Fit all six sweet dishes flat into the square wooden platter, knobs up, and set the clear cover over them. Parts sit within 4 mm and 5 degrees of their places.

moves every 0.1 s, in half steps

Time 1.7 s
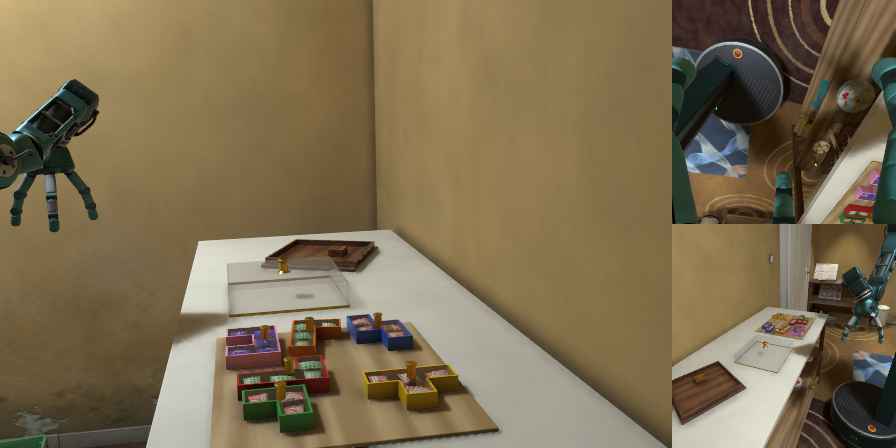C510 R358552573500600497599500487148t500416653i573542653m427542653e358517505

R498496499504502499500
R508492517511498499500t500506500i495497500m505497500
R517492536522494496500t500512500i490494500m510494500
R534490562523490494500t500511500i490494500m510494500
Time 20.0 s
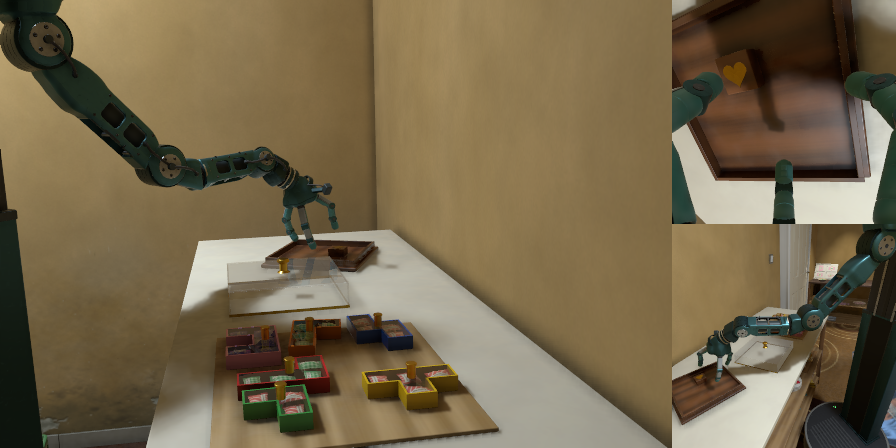C510 R482583670527595515416531456110t500437652i555532652m445532652e403531608

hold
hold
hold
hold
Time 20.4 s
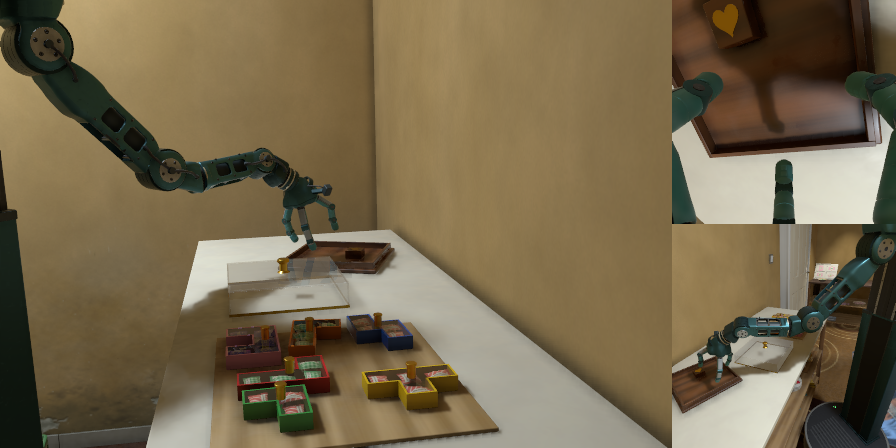C510 R482583670528595515416531456110t500437652i555532652m445532652e403532608

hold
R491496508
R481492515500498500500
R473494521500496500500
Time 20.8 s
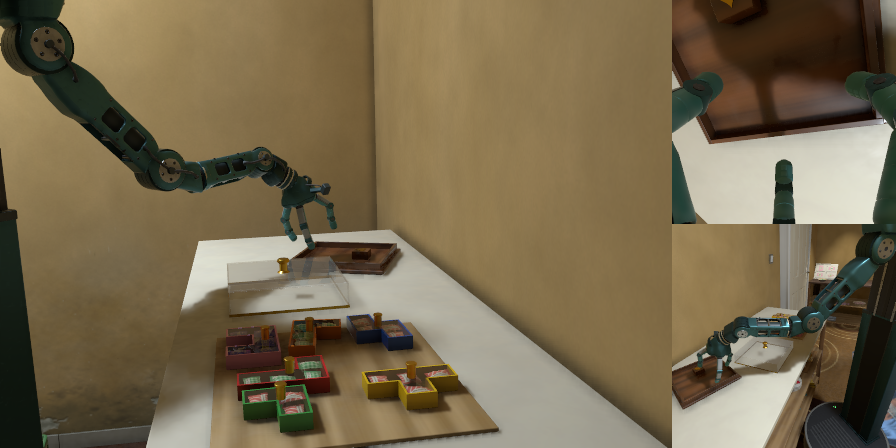C510 R480583671527595515416531456110t500437652i555532652m445532652e402532608

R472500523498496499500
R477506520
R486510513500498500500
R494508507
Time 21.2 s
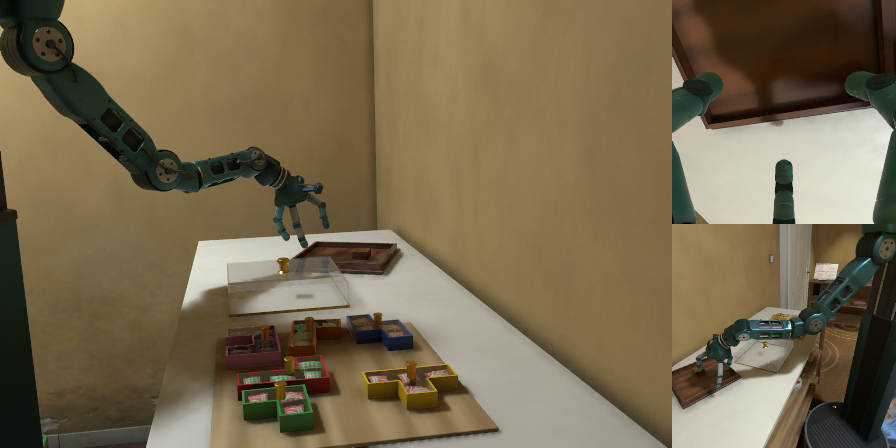C510 R476583675528595515417531454110t500437652i555532652m445532652e400532610

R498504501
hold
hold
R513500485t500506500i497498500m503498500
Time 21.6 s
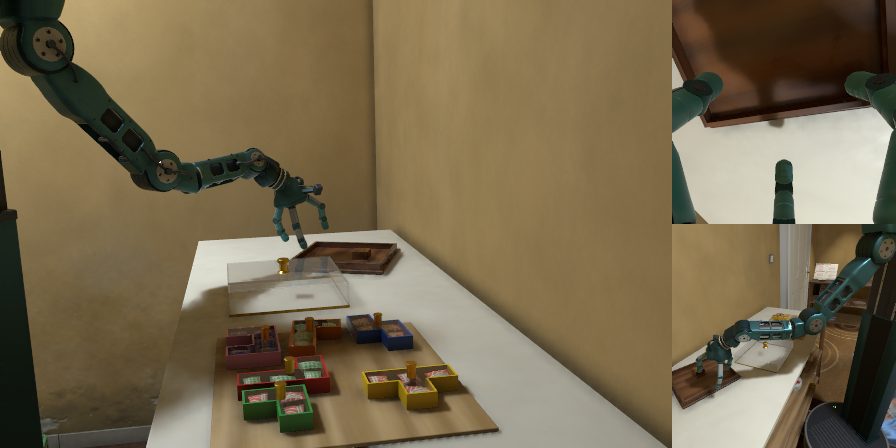C510 R476584675527595516417531454110t500437652i555532652m445532652e400532610

R528502469500498500500t500512500i492496500m508496500
R539506457t500514500i489494500m511494500
R540510455500498500500t500508500i489494500m511494500
R532514463i489494500m511494500
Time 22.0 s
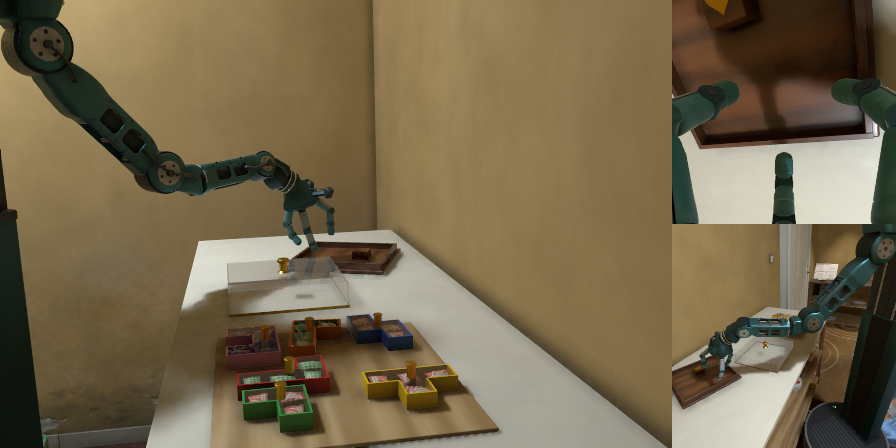C510 R483585667527595516418531452084t500450652i544525652m456525652e403533606

R519514476t500501500i496497500m504497500
R510510488t500504500i496498500m504498500
Rt500505500i497499500m502499500
Rt500505500
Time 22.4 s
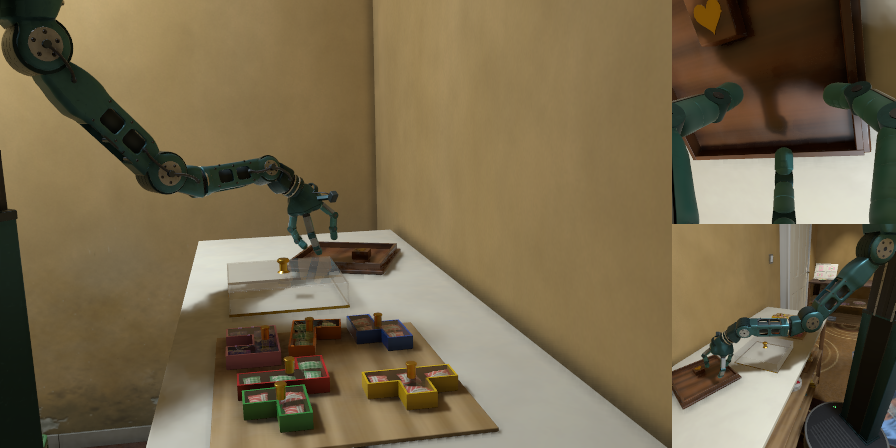C510 R485587664527595516418531452073t500454652i539522652m461522652e404533604

Ri495497499m505497499
Ri499500500m501499500
R500508500500498500500
R500518500
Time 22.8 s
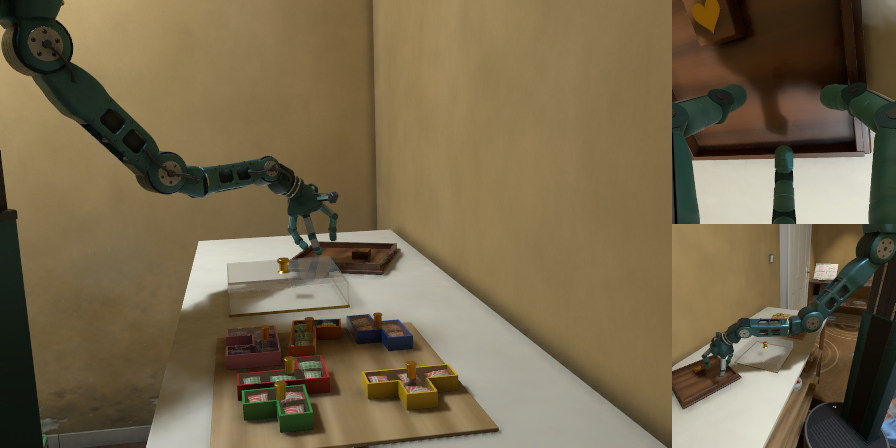C510 R485588664527595516418531452069t500456652i537521652m463521652e404533604

R502526501
R500530500
R500526500
R498520499
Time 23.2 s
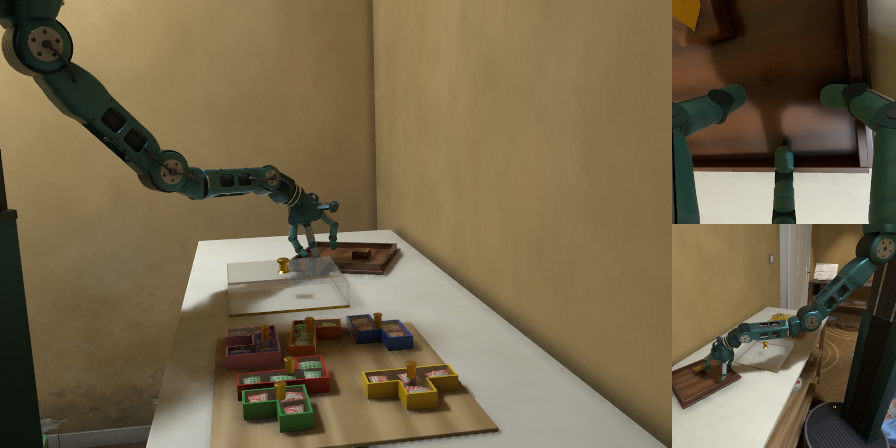C510 R485593664527595516418531452070t500456652i537521652m463521652e405532605

R495510496
R486506492
R473506494498498499500
R459508498m497502501
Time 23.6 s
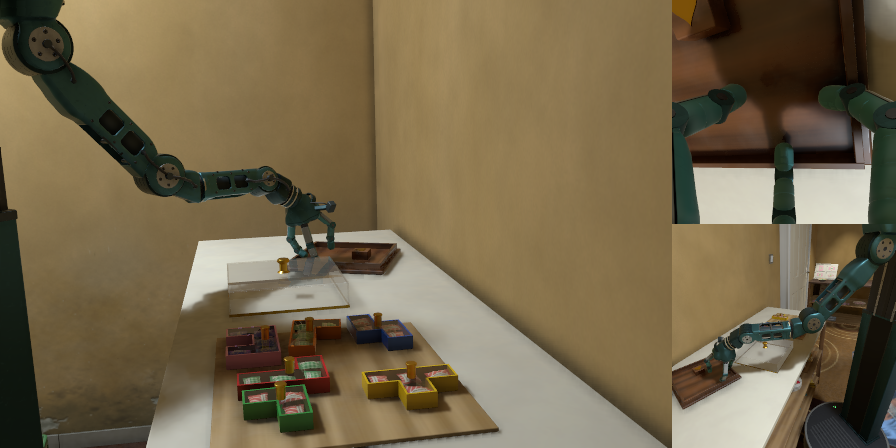C510 R483593664528595517419533451064t500456652i536521652m469518651e403534604

R443510502498496501500i503502500m494504501
R429512507496496505500i503502501m489506502
R414516510493494510500m483510504
R405518512489492518500m479512504
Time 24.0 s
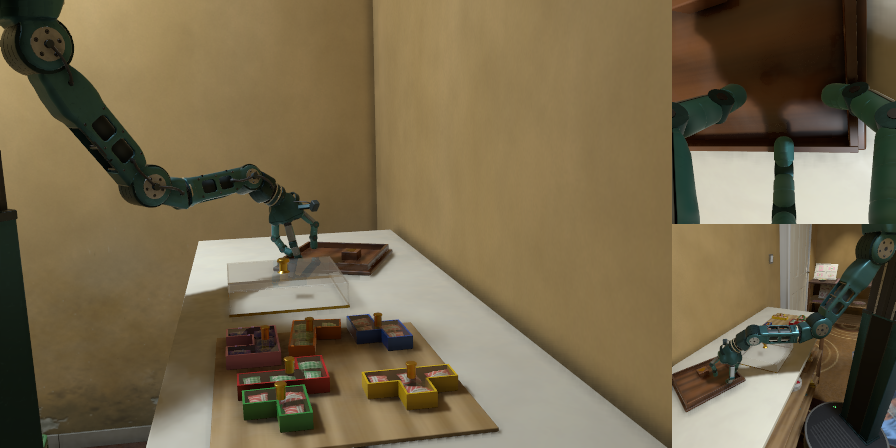C510 R470593666524596515419529449060t500456652i538522653m476514649e396539602

R396518505486492521500m476514504
R390520497483492524500i499500499m473516504
R391520487481492524500m471517504
R396522478481492524500m470517503
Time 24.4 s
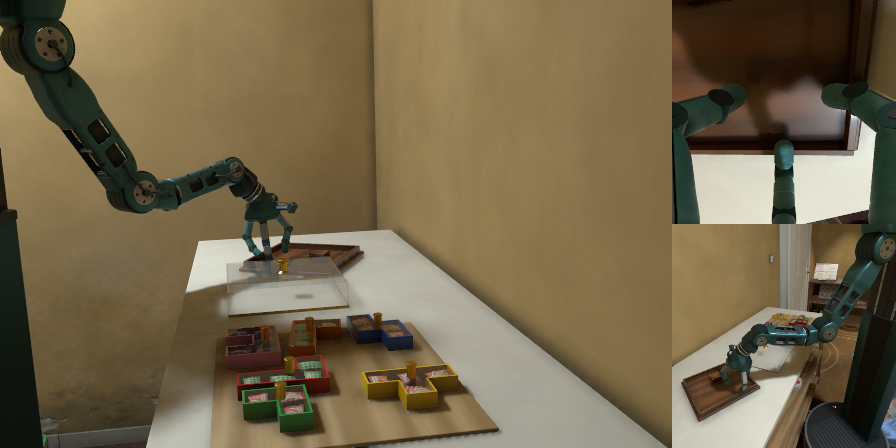C510 R451593665510599507419512443064t500456652i538522652m470517651e389542601

R402522471484492520500m470517502
R409522469487492515500m471517501
R418520468489492509500m473515501
R424518469
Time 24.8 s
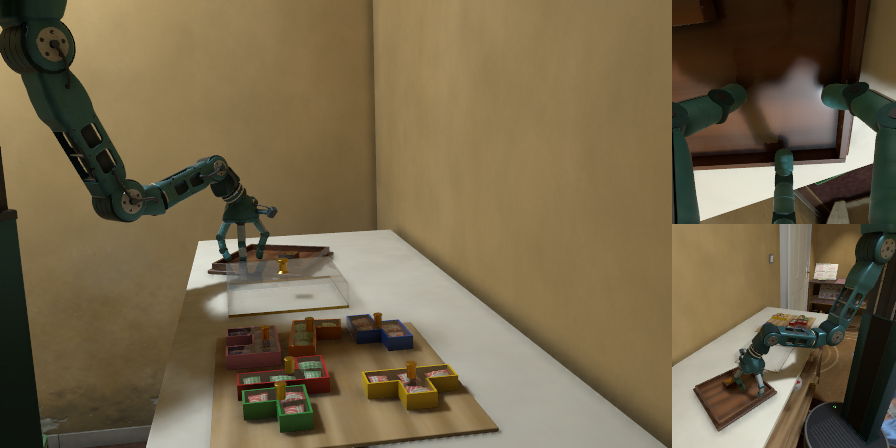C510 R436594660500600502421501439074t500456652i538522652m458524653e383546597

R433516474494494500500
R442514479496494501500i500500501m484509500
R451514482496494501500m487508500
R457514483i502501501m489506500
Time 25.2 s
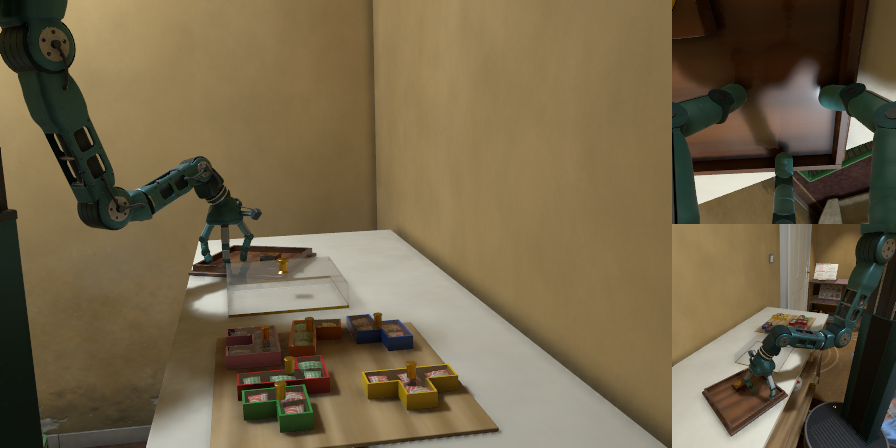C510 R427594657500600501422501438075t500456652i536521652m454527654e377549592

R465514486m491505500
R474512488m493504500
R485508496i504502501m494503500
R494498500498496499500m496502500
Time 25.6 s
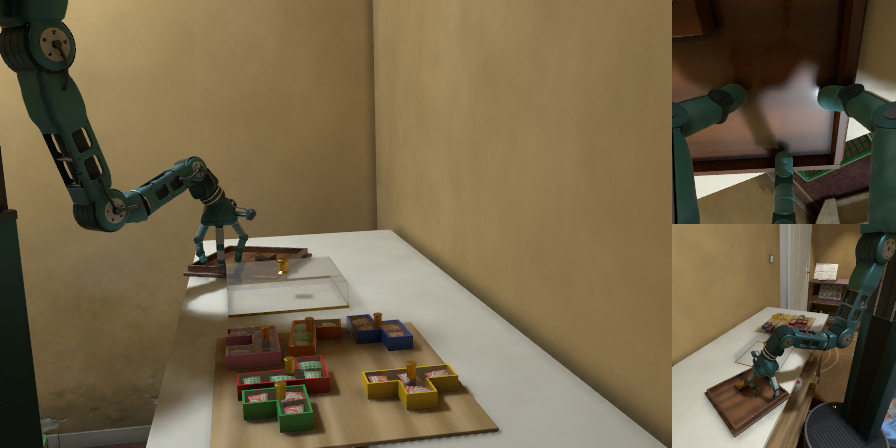C510 R424595656500600500422500437074t500456652i535520652m455526654e375550590

R496478501i505503501m497502500
R496460501i505503500m498501500
R498466501i503502500m503498500
Ri499500499m508495499
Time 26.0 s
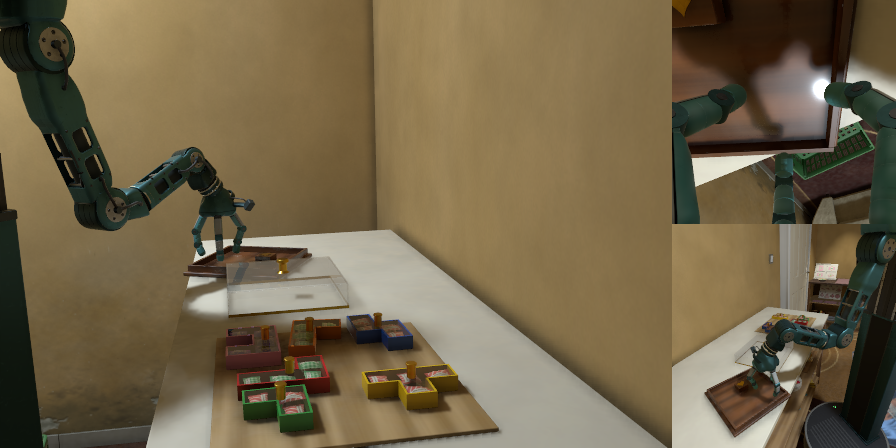C510 R423589656500600500423501436078t500456652i540523653m454526654e376550591

Rm509495499
R502500501i498499500
hold
hold
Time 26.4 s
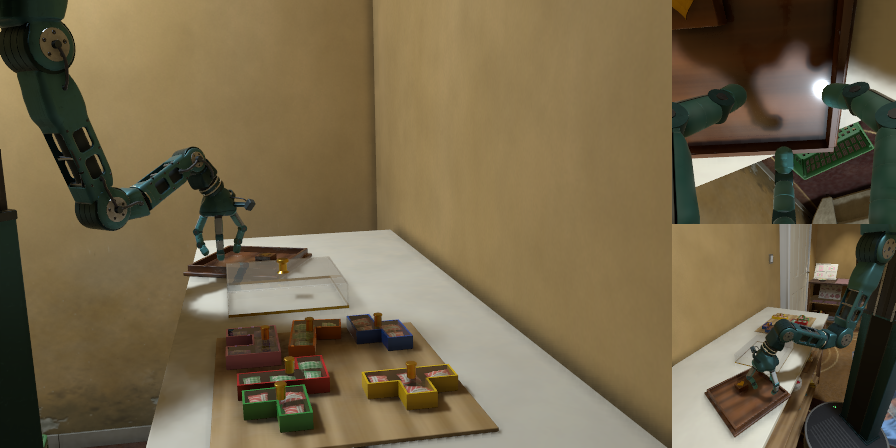C510 R424589656500600500423500436071t500456652i538522653m462522653e376550592

R504480487500508500500t500505500i496497500m505497500
R509462469500516500500t500511500i491495500m509495500
R520462437500534500500t500512500i489494500m511494500
R531476407499550502500t500512500i489494500m511494500
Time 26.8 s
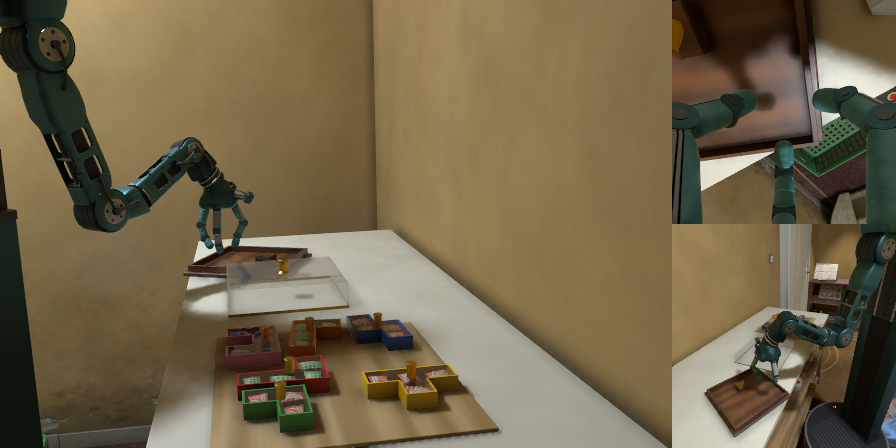C510 R427582647501600500413501450050t500468652i529517653m471517653e376550590

R537488386499562502500t500503500i496498499m504498499
R540496376498568499500t500512496i485491494m515491494
R541500372498570499500t500504500i496498500m504498500
R542502371498570499500t500507498i491495497m509495497
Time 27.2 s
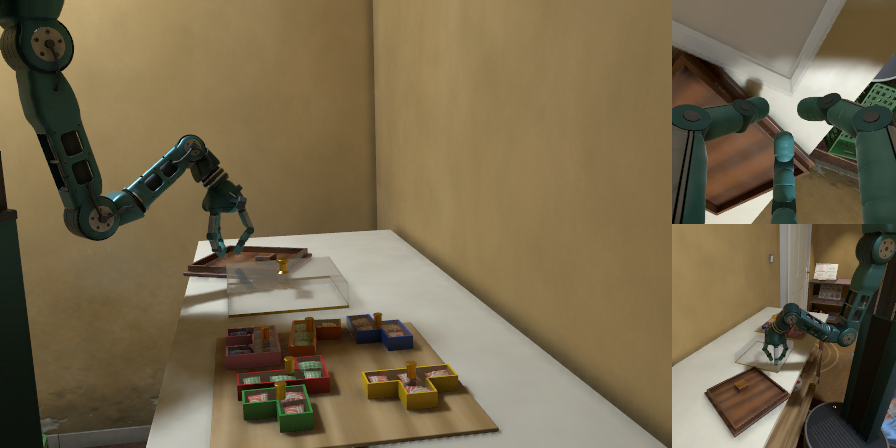C510 R434581622500600501400500496029t500477651i520511651m481511651e374552581

R542502371498570501500t500515494i482490491m518490491
R542502371498570501500t500498502i503501502m497502502
R544500371498570499500t500493503
R544500371498570499500m488507506
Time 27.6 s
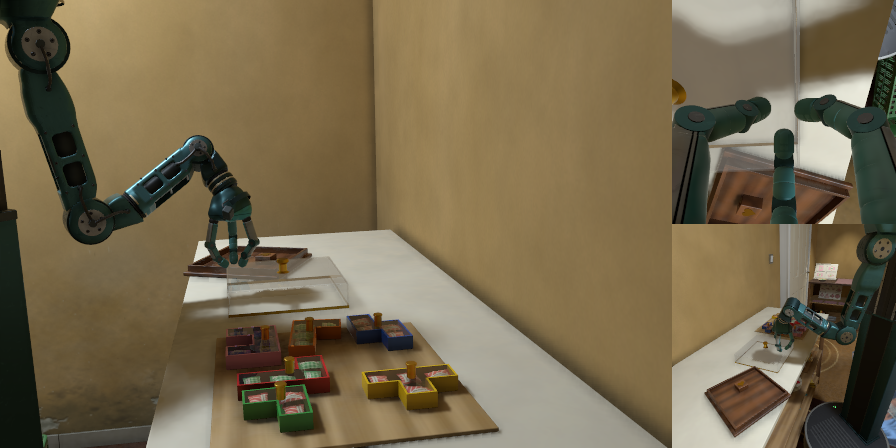C510 R443581595500600501410500544028t500476652i519511652m481511652e374553575

R544500371498570499500
R542500371498570499500
R542500371498570499500
R544500371498570501500
